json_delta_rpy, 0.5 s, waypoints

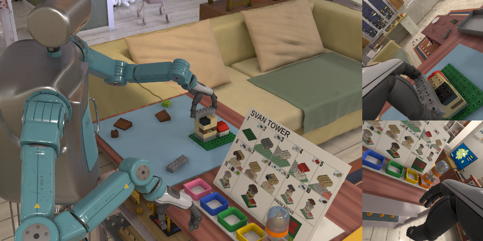R 384 -321 948, 0 0 -100, 100 0 0, 57, tips 15 10 124, 21 83 125, 4 83 125. L 535 340 928, 0 1 -100, -87 -50 -1, 91, tips 14 5 124, 21 -101 125, 4 -101 126. Base. Camera 308 -1316 1852, 7 86 -50, 100 -8 1

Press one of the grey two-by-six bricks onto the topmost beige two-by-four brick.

{"right": {"position": {"x": 0.5, "y": 0.0, "z": -0.5}, "rotation": {"roll": 0.0, "pitch": 0.1, "yaw": 0.0}, "thumb": {"thumb_x": 0.2, "thumb_y": -0.5, "thumb_z": 0.0}, "index": {"index_x": 0.0, "index_y": 0.1, "index_z": 0.0}, "middle": {"middle_x": 0.0, "middle_y": 0.2, "middle_z": 0.0}}, "left": {"position": {"x": -1.0, "y": -0.3, "z": -1.6}, "rotation": {"roll": -0.1, "pitch": 0.2, "yaw": -0.2}, "grip": 1.00, "thumb": {"thumb_x": -0.1, "thumb_y": 3.8, "thumb_z": -0.4}, "index": {"index_x": 0.1, "index_y": -3.7, "index_z": -0.7}, "middle": {"middle_x": 0.0, "middle_y": -3.6, "middle_z": -0.3}}, "base": {"forward": -0.1, "left": 0.1, "turn_left": 0.0}}
